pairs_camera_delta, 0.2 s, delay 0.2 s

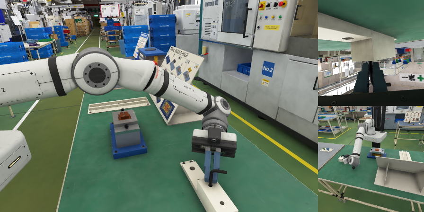R 122 165 464, -25 69 -68, 96 8 -27, 6. Base. Camera 405, -4 -91 -40

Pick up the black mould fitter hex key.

position x=+0 y=+0 z=+0 rotation rx=+0.0 ry=+0.0 rz=-0.1 grip=+18
